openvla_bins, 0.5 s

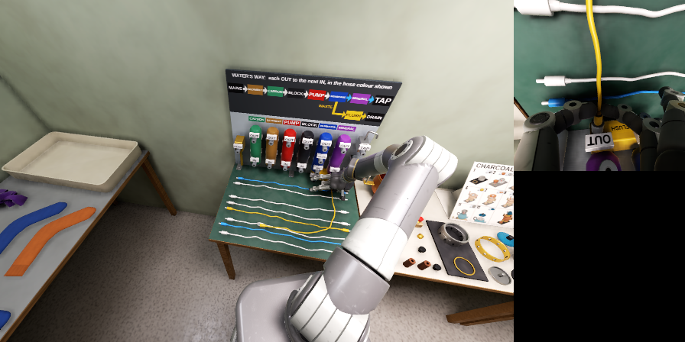R 405 98 1127, -8 38 92, -97 -23 1, 5, tips 0 -16 158, 30 107 170, 0 12 160, -30 108 169. Base. Head -8 48. Camera 1711, 0 -67 -74

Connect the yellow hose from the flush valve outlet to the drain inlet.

128 128 128 128 128 128 40 128 121 128 128 139 119 128 136 129 128 139 119 128 128 128 128 128
